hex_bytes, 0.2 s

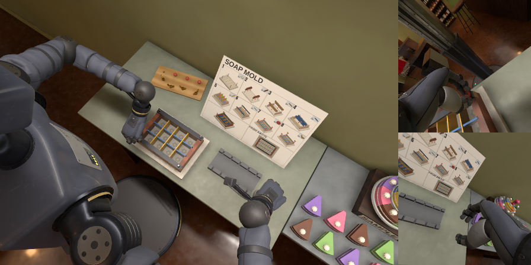R 205 855 131, -1 100 0, 75 1 66, 36, tips 15 21 125, 24 72 126, 6 72 126, -10 40 66, -21 39 59. L -244 968 378, 6 100 -6, 58 2 81, 12, tips 16 -31 125, 24 -58 125, 6 -57 125, -10 -43 56, -22 -42 51. Base. Camera 1054, 1 93 38, 100 -1 0

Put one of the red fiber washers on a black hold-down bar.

800800800800800800A0680080080080080080080080080080080080080080080080A80877F800800800D1080182D8028027D17FE8007D5801800800800800800800800800800
